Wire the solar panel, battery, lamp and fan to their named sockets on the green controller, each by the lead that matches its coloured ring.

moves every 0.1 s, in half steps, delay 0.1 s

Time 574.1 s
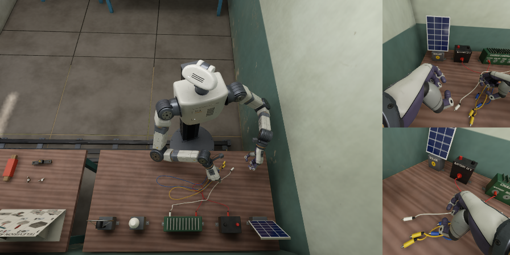C566 R560860326541590515525505403011t517528606i517566608m506543574r490541566l478539560e456846359 L600834338442579479467500594011t517471606i518435608m506457574r490460566l478461560e637833444

R570520536496460497500
R566524533497460495500e528492481
R557528527497462495500e521490480
R541530519498468496500e513490482
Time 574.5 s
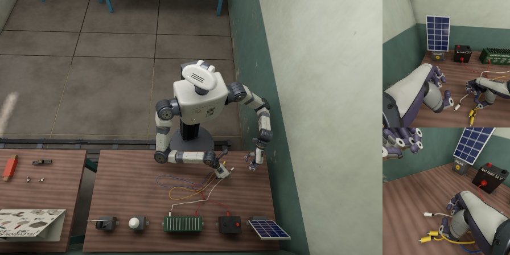C566 R574864334538589524551502414011t517528606i517566608m506543574r490541566l478539560e463845355 L600834338442579479467500594011t517471606i518435608m506457574r490460566l478461560e637833444

R526522511498478496500
R514512506499486498500
R506504504
R503502501500498500500
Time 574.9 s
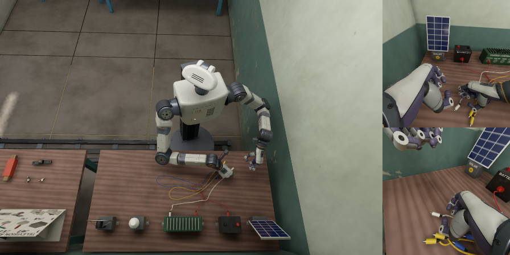C566 R579868336535589529563500422011t517528606i517566608m506543574r490541566l478539560e465844353 L600834338442579479467500594011t517471606i518435608m506457574r490460566l478461560e637833444

hold
hold
hold
R513512504
R527526509
